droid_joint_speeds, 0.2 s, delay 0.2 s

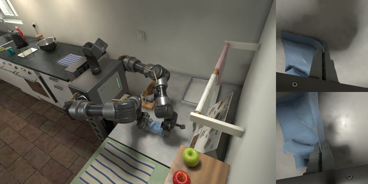R joints 108 -3 -119 126 -56 -19 27, 400 -9 46, 26 15 -95, 14 -98 -12, 3. L joints 102 -13 -126 65 -68 38 -7, 525 7 48, -22 10 -97, 11 -99 -13, 3. Torso joints 670. Base. Camera 829 -580 1026, -47 58 -66, 84 52 -14

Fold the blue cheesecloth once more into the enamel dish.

[0.26, -0.11, 0.21, -0.09, -0.12, 0.42, -0.06, 1.00, 0.16, 0.36, 0.25, 0.37, 0.01, -0.09, 0.13, 1.00, 0.000, 0.000, 0.000, 0.00]
